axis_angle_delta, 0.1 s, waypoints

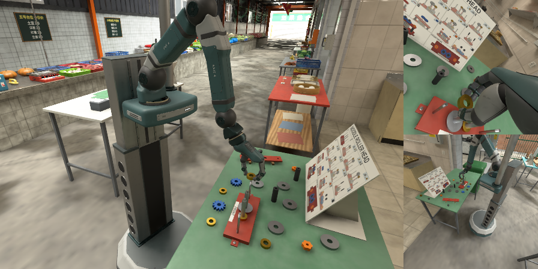R 521 87 155, 0 0 -100, 99 15 0, 26, tips 16 26 124, 23 68 125, 6 67 125. Base. Camera 855 -537 652, -62 65 -44, 72 69 1

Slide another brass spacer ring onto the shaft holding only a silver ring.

position: 1.4 -3.4 0.0; rotation: -0.41 -0.23 -0.89 0.9; gripper: 1.1; thumb: 0.0 1.5 -0.4; index: -0.1 -0.9 -0.2; middle: 0.0 -0.7 -0.3
